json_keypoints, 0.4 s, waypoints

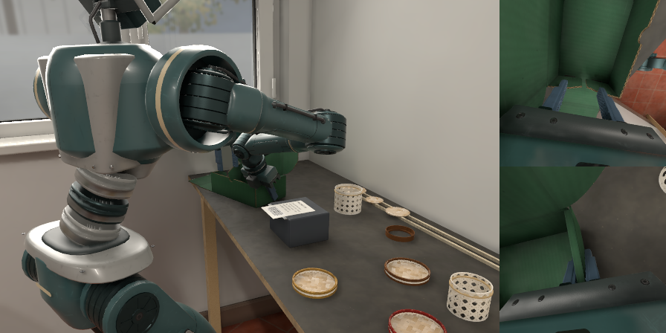R 499 -37 22, 51 -6 -86, -13 -99 0, 10. L 522 167 80, 0 -7 -100, -99 17 -1, 56. Base. Camera -416 -701 454, 74 61 -29, 63 -78 -2
{"right": {"points": [437.6, -29.0, 124.6, 501.0, -21.8, 21.9, 497.1, -51.3, 21.8]}, "left": {"points": [522.2, 175.4, 199.8, 484.3, 173.1, 79.8, 559.5, 160.1, 80.5]}, "base": [0.0, 0.0, 0.000]}

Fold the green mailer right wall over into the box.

{"right": {"points": [437.2, -29.8, 114.3, 503.2, -15.6, 12.6, 497.5, -59.7, 12.5]}, "left": {"points": [519.2, 176.3, 206.9, 483.0, 173.7, 87.1, 553.4, 162.8, 87.2]}, "base": [0.0, 0.1, 0.000]}
